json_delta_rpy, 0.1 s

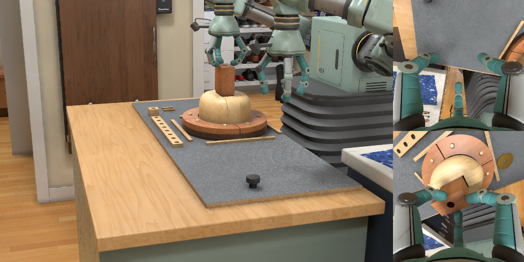R 453 -13 205, 2 4 -100, -86 -51 -3, 40, tips 0 -32 134, 21 12 132, -25 14 133. L 423 363 199, 0 0 -100, 68 -73 0, 82, tips 0 49 146, 42 -24 147, -43 -25 146. Base. Camera 975 1565 479, -26 -93 -28, -96 27 0

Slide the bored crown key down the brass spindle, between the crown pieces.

{"right": {"position": {"x": 0.0, "y": 0.1, "z": -2.5}, "grip": 0.18}}
